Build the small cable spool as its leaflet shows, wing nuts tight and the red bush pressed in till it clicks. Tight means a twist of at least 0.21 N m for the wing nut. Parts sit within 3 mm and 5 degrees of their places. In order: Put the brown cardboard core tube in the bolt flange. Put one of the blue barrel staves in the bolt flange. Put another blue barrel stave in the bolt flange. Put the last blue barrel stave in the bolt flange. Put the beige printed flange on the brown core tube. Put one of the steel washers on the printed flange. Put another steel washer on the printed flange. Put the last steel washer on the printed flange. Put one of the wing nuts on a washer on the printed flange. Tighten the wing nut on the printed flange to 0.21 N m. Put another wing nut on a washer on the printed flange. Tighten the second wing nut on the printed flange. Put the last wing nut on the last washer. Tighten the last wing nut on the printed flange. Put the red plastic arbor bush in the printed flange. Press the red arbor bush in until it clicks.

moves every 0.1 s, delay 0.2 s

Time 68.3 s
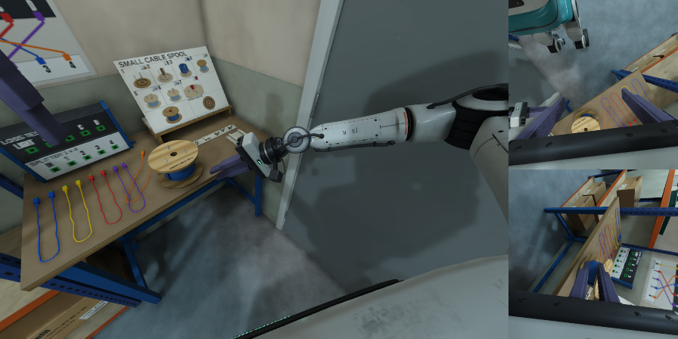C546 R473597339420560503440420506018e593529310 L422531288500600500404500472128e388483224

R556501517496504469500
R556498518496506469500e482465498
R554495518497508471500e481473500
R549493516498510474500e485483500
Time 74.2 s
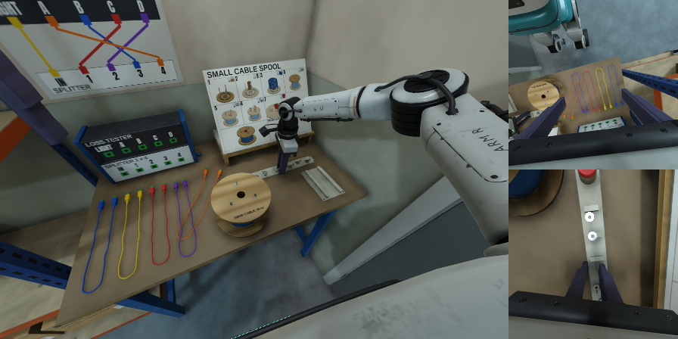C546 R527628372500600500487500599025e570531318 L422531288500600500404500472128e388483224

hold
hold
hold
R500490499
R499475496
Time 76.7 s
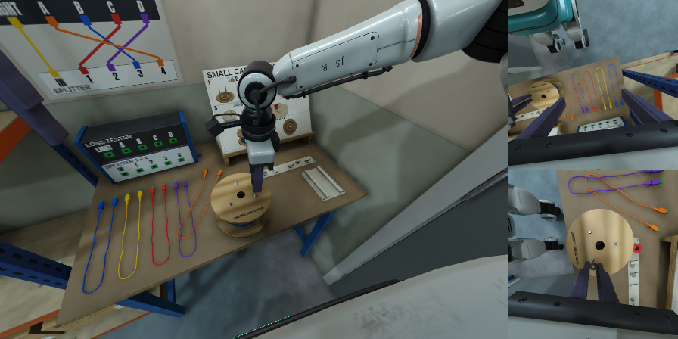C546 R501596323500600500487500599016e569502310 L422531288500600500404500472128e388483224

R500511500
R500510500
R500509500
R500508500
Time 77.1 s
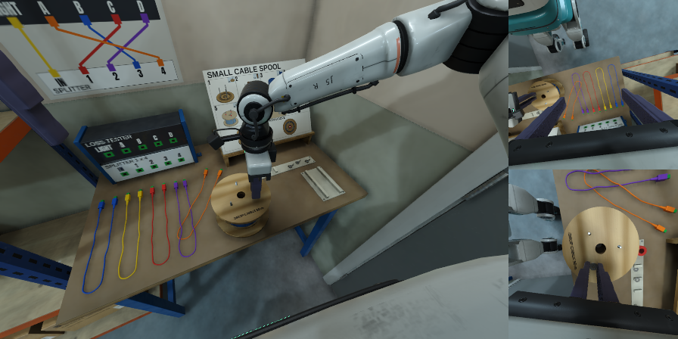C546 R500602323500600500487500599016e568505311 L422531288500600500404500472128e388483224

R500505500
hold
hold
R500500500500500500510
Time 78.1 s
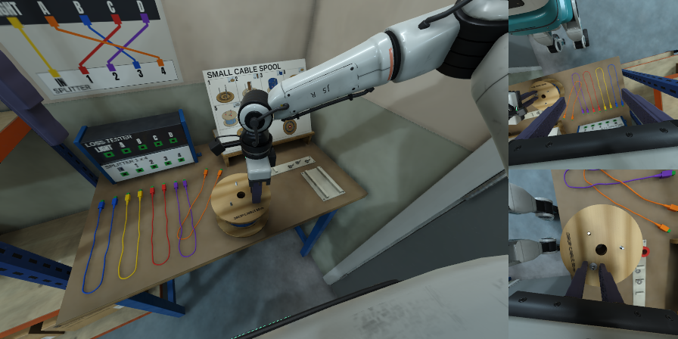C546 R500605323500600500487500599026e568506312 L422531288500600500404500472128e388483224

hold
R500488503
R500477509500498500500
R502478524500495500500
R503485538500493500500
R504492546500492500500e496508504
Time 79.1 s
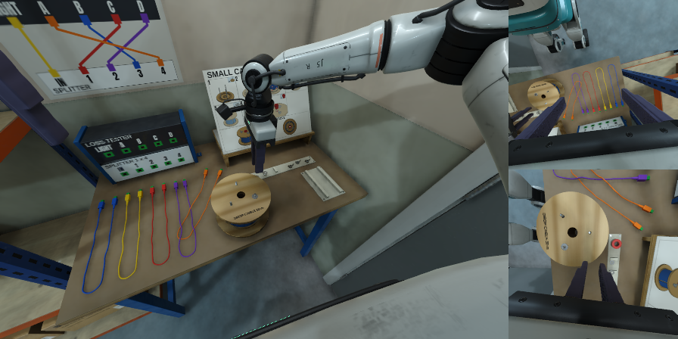C546 R502596349499600499471501596026e566510314 L422531288500600500404500472128e388483224

R502535532501494500500
R500543520501496500500
R500545510
R500538503
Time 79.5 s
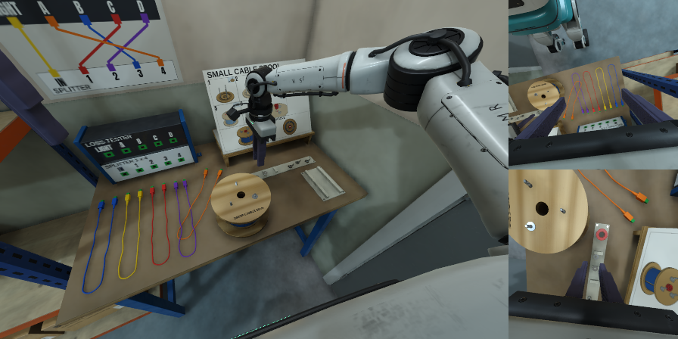C546 R503610363500600499462501593026e559522317 L422531288500600500404500472128e388483224

R500528501
R499515500
hold
hold
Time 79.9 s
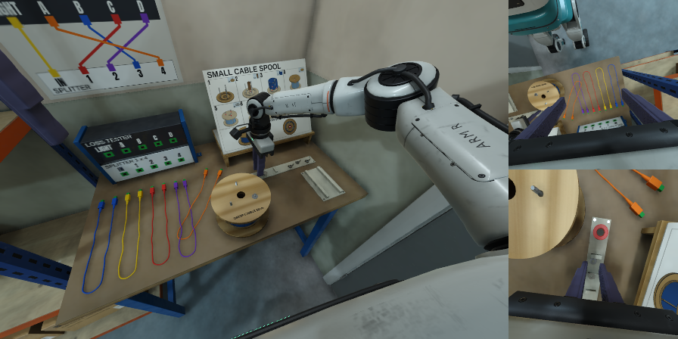C546 R503623364500600499462501593026e557530318 L422531288500600500404500472128e388483224

hold
R501506500
R501511500
R501513499
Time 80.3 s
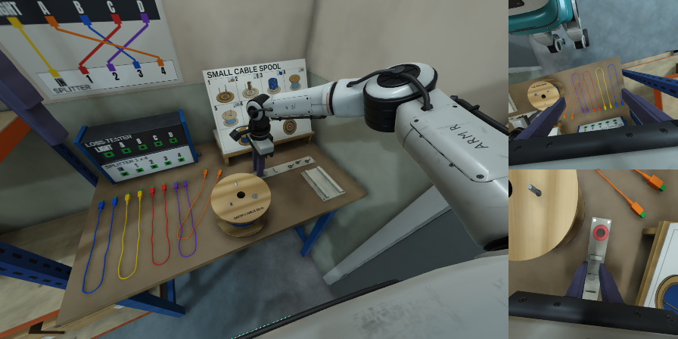C546 R503624364499600500462500593026e557530318 L422531288500600500404500472128e388483224

R500512500501499500500
R500508500
R500503500500500500500
R500504500500500500487
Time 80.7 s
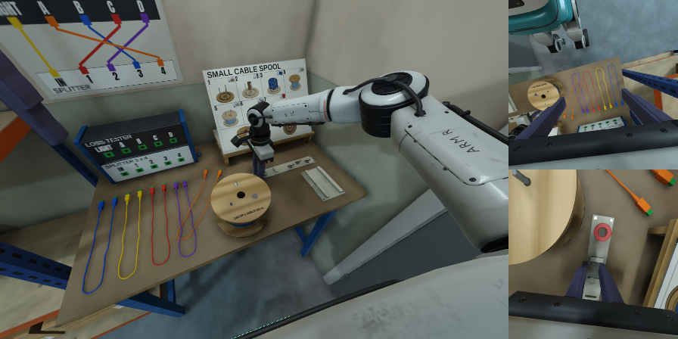C546 R503628364500600501461499592026e557532319 L422531288500600500404500472128e388483224

hold
hold
hold
hold
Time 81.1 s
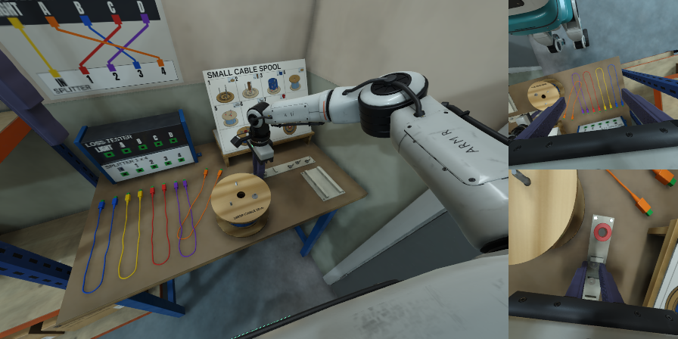C546 R503628364500600500461500592022e556533319 L422531288500600500404500472128e388483224

hold
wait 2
R500491500
R500477500e503483499
R500461500
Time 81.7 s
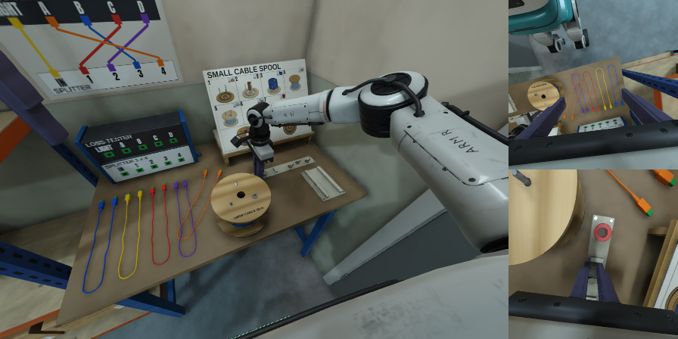C546 R503628364500600500461500592017e557532319 L422531288500600500404500472128e388483224

R499454497
R493456487
R486463476
R481472467
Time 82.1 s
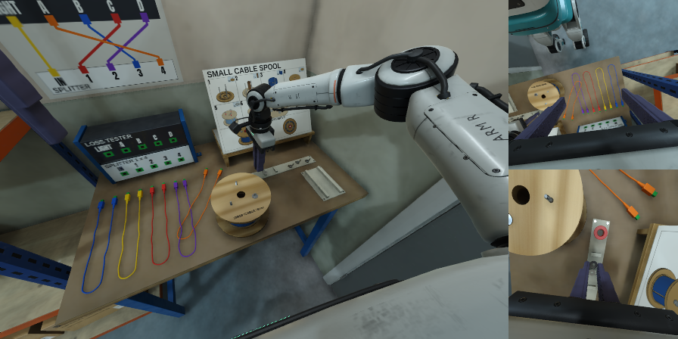C546 R503610363499600501461499592017e560520317 L422531288500600500404500472128e388483224

R478478461
R478481459
R479482462e492481494
R483485469e492483494
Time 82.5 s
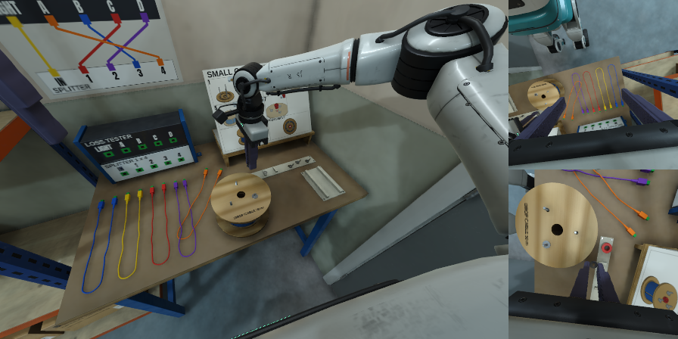C546 R494598347500600501461499592017e559511314 L422531288500600500404500472128e388483224

R487489478
R493495488
hold
hold
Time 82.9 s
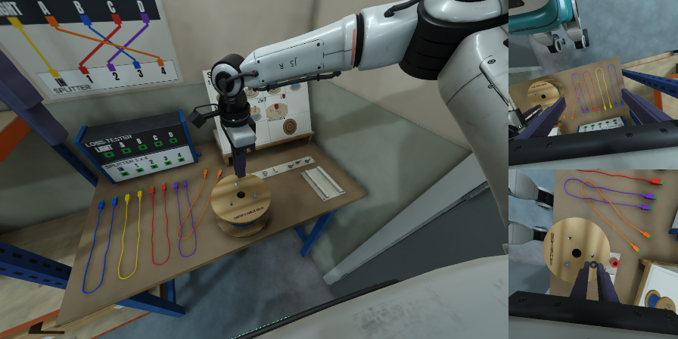C546 R487593335500600501461499592017e557506312 L422531288500600500404500472128e388483224

hold
R499510500
R498519500
R498519500
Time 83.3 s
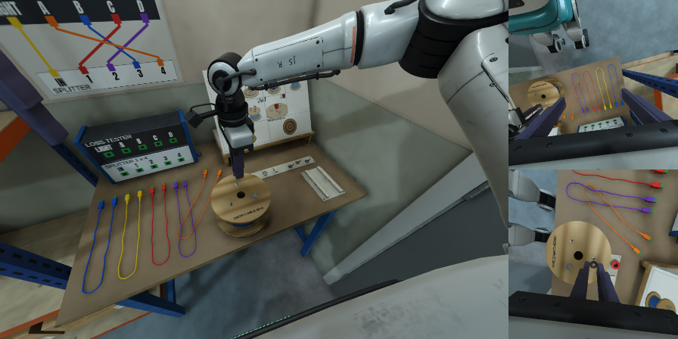C546 R487593335500600501461499592017e556507313 L422531288500600500404500472128e388483224

R499514500
R500511499
R500510500
R500509500
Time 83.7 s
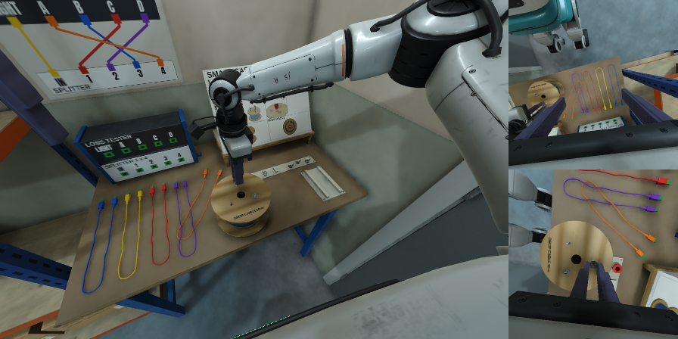C546 R487601335500600500461499592017e555510314 L422531288500600500404500472128e388483224

R500508500
R500505500
hold
hold
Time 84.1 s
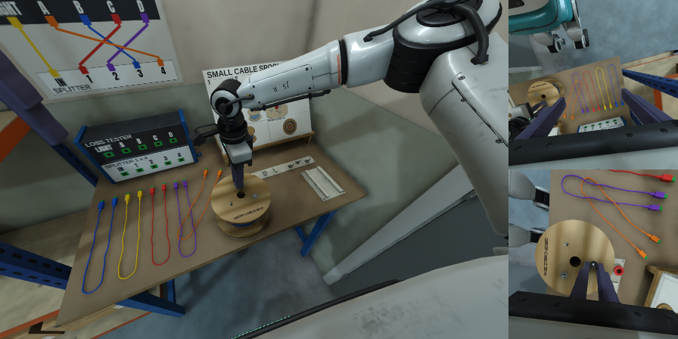C546 R487604335500600500461500592017e555512315 L422531288500600500404500472128e388483224

R500500500500500500510
R500500500500500500509
hold
hold
hold
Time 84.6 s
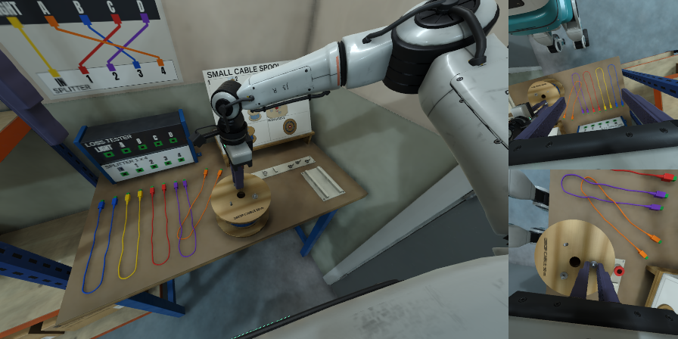C546 R487604335500600500461499592027e555512315 L422531288500600500404500472128e388483224

hold
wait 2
R504490505500507500500
R508482511500516500500
R514486519500527500500
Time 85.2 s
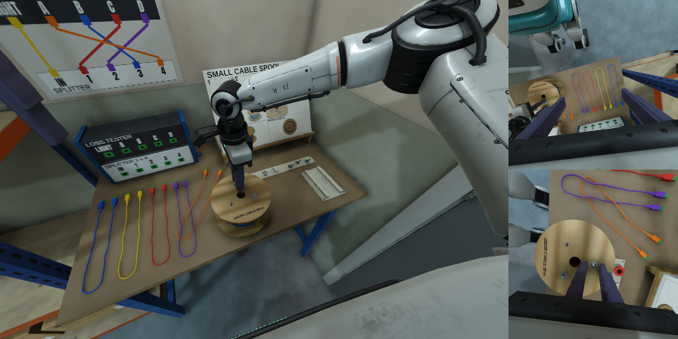C546 R487603336500600500465500594026e555511314 L422531288500600500404500472128e388483224

R519495526499536500500
R521499529499540500500e507498499
R522500529500540500500e505497499
R521501529501540500500
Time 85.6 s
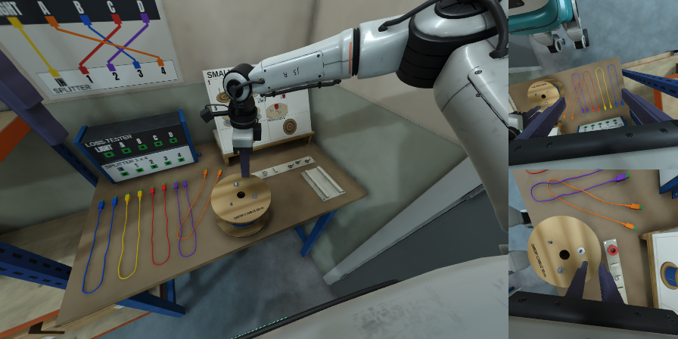C546 R495599346500600499515501599026e559509314 L422531288500600500404500472128e388483224

R521504529500540500500e507511504
R522511529500540500500e507515505
R521519529500539499500e503521506
R517531524500533499500e500527507
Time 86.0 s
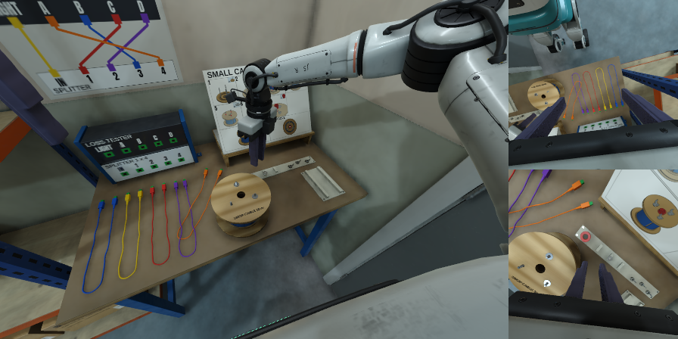C546 R504601359499600499570501571026e562513315 L422531288500600500404500472128e388483224

R513541518501525500500
R508539510501515500500
R503530504
R500516501501501500500
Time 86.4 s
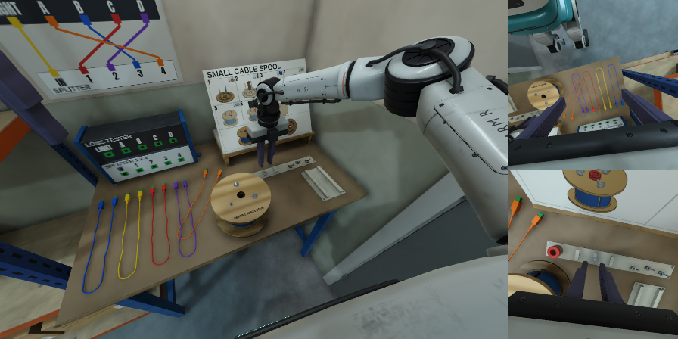C546 R510617367500600499592501539026e561524318 L422531288500600500404500472128e388483224

hold
hold
hold
R500505500
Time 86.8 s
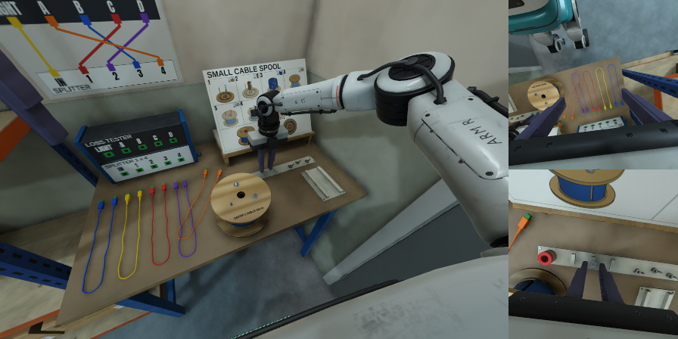C546 R511621367500600500593500538026e560526318 L422531288500600500404500472128e388483224

R500511500
R500513500500499500500
R500512500
R500507500
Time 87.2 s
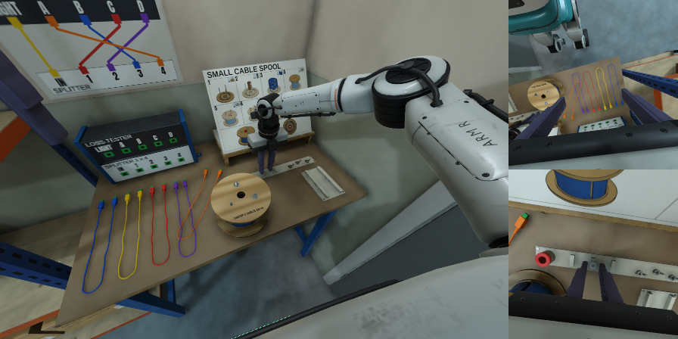C546 R511625367500600500592500538026e560528318 L422531288500600500404500472128e388483224

R500503500
hold
R500501500500500500487
hold
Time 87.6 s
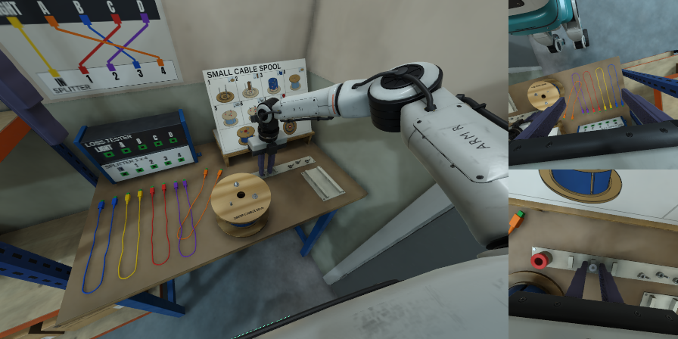C546 R511627367500600500592500539026e560530318 L422531288500600500404500472128e388483224

hold
hold
hold
hold
hold
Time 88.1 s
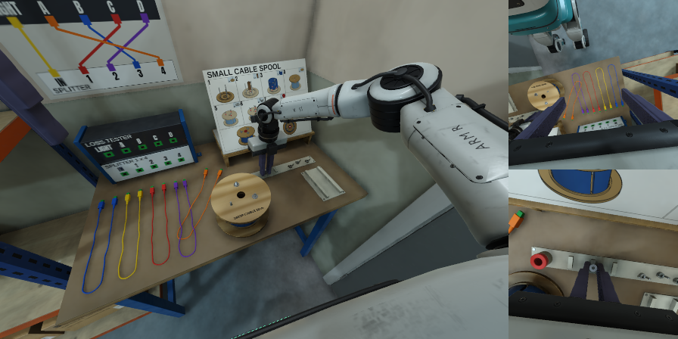C546 R511627367500600500592500539017e560530318 L422531288500600500404500472128e388483224

hold
R500488500
R499474499
R497463495
R495458489
R490459481
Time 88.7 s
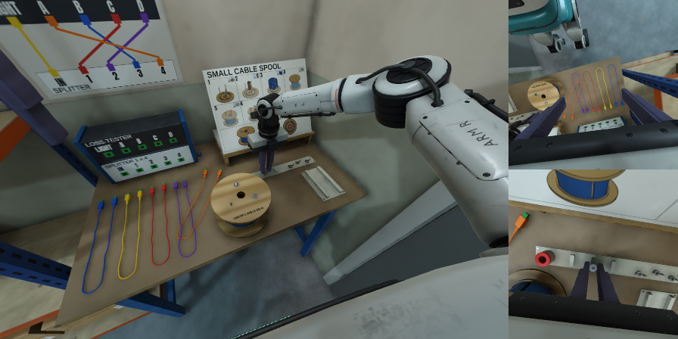C546 R510619367500600500592500539017e562524318 L422531288500600500404500472128e388483224

R485465472
R481474465
R479483460e497478493
R478489458
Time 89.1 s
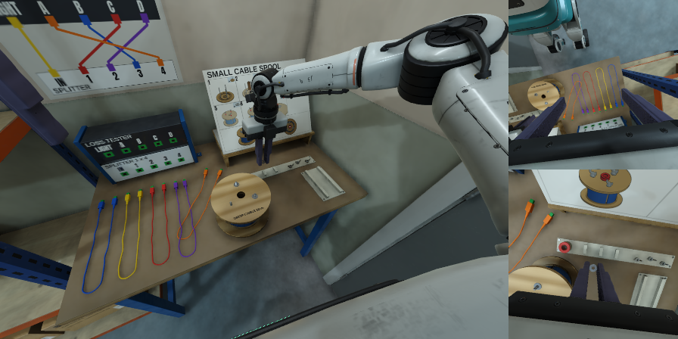C546 R505602357500600501592500539017e564512315 L422531288500600500404500472128e388483224

R477492457
R477493457
R477492457
R477492457
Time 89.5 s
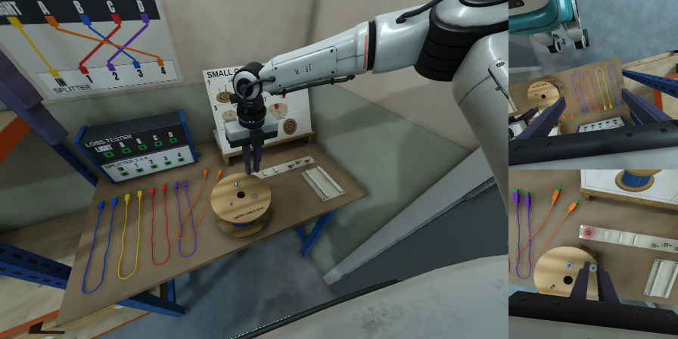C546 R495598338500600500592500539017e561505312 L422531288500600500404500472128e388483224

R479493459
R482495468
R487496477
R493498488
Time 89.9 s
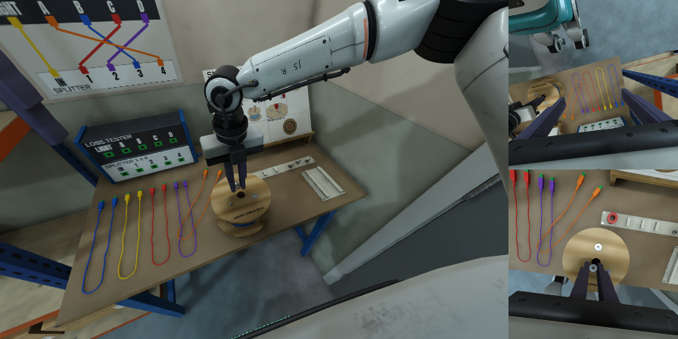C546 R485594320500600500592500539017e554500309 L422531288500600500404500472128e388483224

hold
hold
R501500500
R500501500
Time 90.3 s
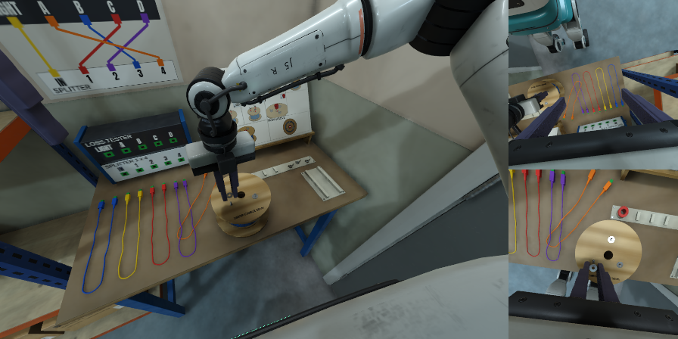C546 R483594316500600500592500539017e553499309 L422531288500600500404500472128e388483224

R500509500
R500517501
R500517501
R499513501
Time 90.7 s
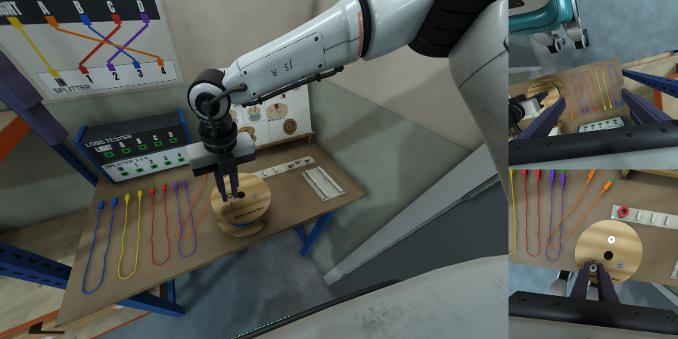C546 R483596316500600500592500539017e552501310 L422531288500600500404500472128e388483224

R500510500
R500509500
R500508500
R500508500
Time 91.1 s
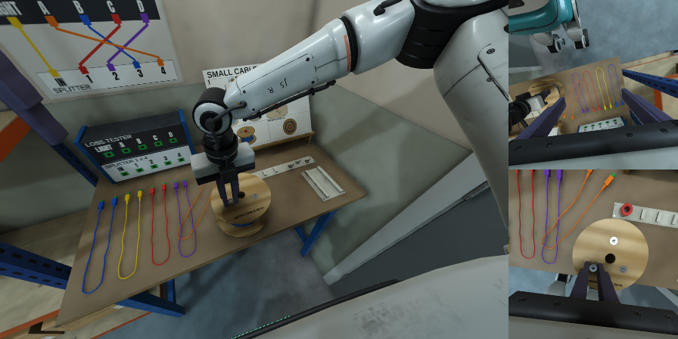C546 R483602316500600500592500539017e551503311 L422531288500600500404500472128e388483224

hold
hold
hold
R500501500500500500510
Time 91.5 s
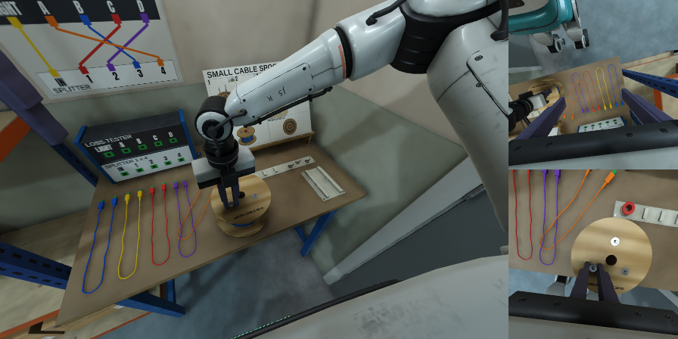C546 R483604316500600500592500539017e550504311 L422531288500600500404500472128e388483224

R500501500500500500509
hold
hold
hold
hold
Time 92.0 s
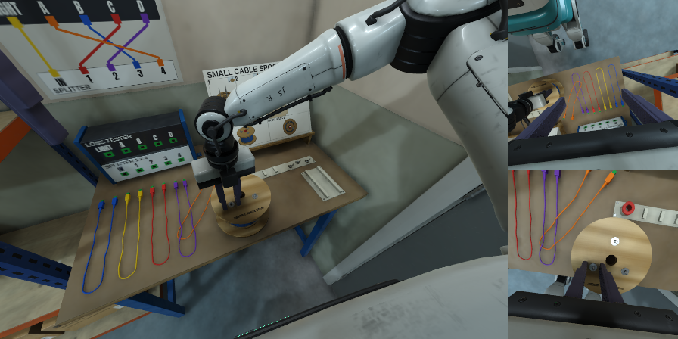C546 R483604316500600500592500539026e550504311 L422531288500600500404500472128e388483224

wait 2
R502488503500498500500e505492497
R507476508500495500500
R518477520500486501500
R528485531500477500500
R534493537500473500500
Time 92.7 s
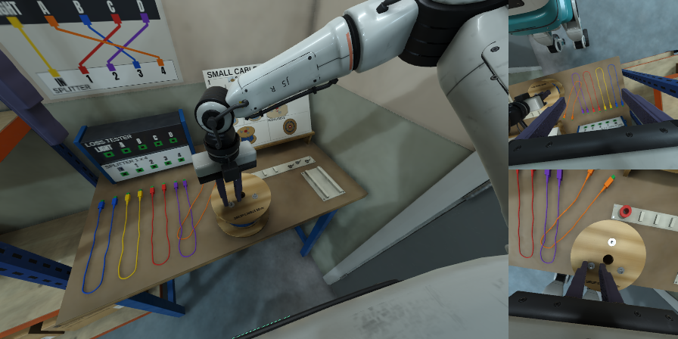C546 R485598319500600500589500545026e556501311 L422531288500600500404500472128e388483224

R535498539500471500500
R535500539500471499500
R535500540500471499500
R535500540500470500500e520511500
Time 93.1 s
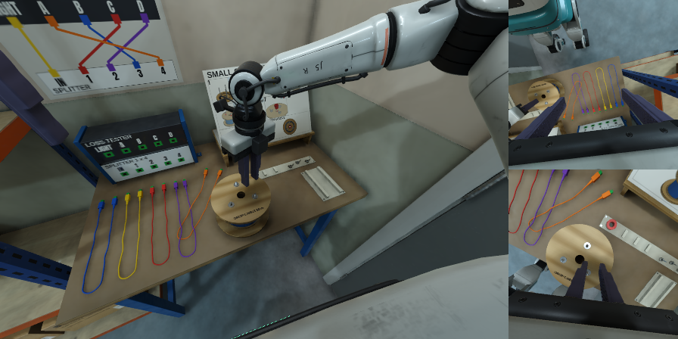C546 R500595335499600500564501577026e570507312 L422531288500600500404500472128e388483224

R535501539501470500500
R535500539501471500500
R535500539501471499500
R535503539501471499500
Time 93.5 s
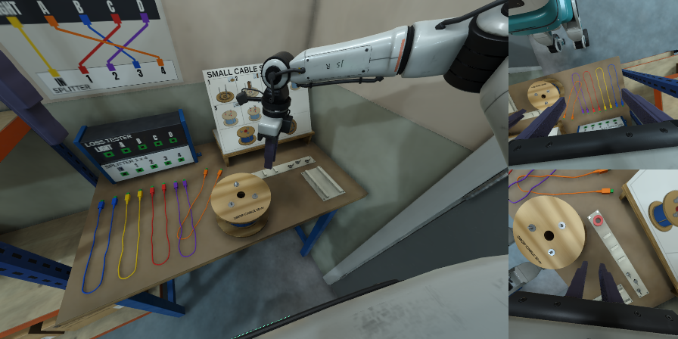C546 R516595352499600500524500597026e578513312 L422531288500600500404500472128e388483224

R534507539500471500500
R531518535500474500500
R526529529501478499500
R518540520501484499500
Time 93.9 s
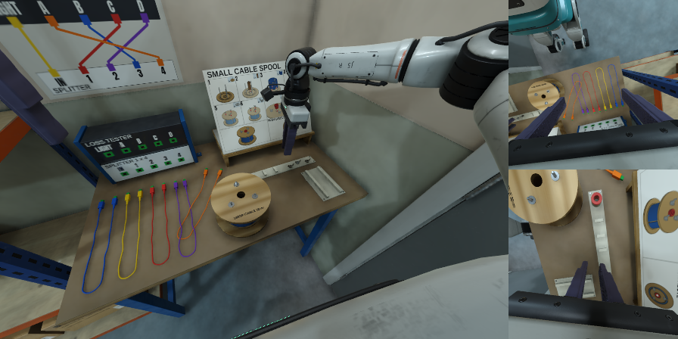C546 R531597370499600499481501598026e580520314 L422531288500600500404500472128e388483224

R509546512501491500500
R503541505501496500500
R501530501e496511502
R500515500
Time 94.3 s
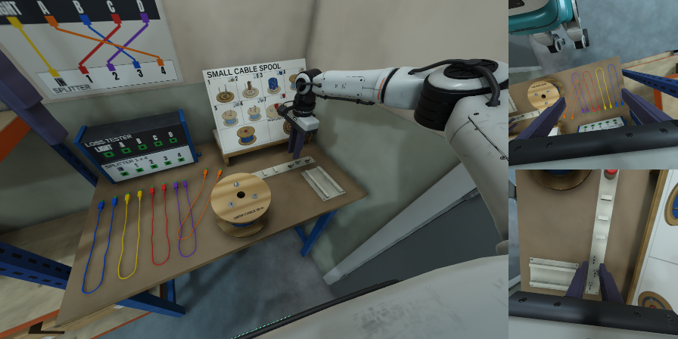C546 R538615377500600499461501592026e577531316 L422531288500600500404500472128e388483224

R499505500
hold
hold
R499505499
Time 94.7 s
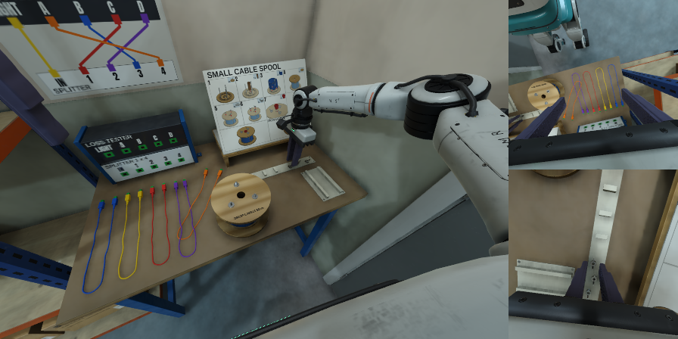C546 R538622377500600500461500592026e576532316 L422531288500600500404500472128e388483224

R499510499
R500512499
R500511500
R500508500
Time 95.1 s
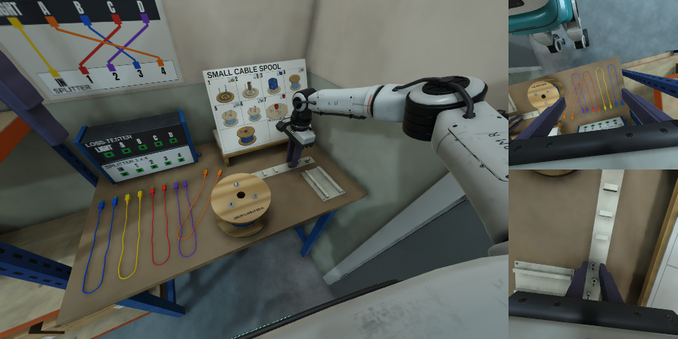C546 R538624377500600500461500592026e576534317 L422531288500600500404500472128e388483224

hold
R500501500
R500501500500500500474
hold
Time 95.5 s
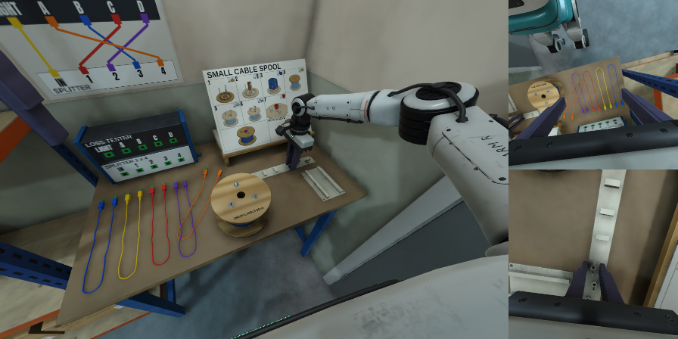C546 R538627377500600500461500592026e576535317 L422531288500600500404500472128e388483224

hold
hold
hold
hold
